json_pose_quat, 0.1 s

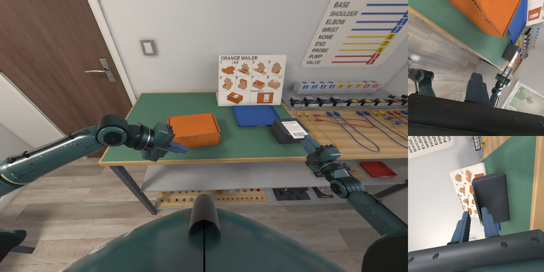R 512 -438 928, 100 10 0, 0 1 -100, 23. L 404 70 997, 26 -70 -66, 28 -60 75, 0. Base. Head 0 45. Camera 111 0 1354, 71 0 -71, 0 -100 0
{"right": {"position": [0.512, -0.438, 0.928], "rotation": [0.526, -0.521, 0.479, -0.472], "gripper": 0.023}, "left": {"position": [0.404, 0.070, 0.997], "rotation": [0.407, 0.892, 0.186, 0.062], "gripper": 0.000}, "base": [0.000, 0.000, 0.000], "head": [0.001, 0.785]}

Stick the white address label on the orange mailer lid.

{"right": {"position": [0.527, -0.437, 0.928], "rotation": [0.524, -0.522, 0.480, -0.472]}}
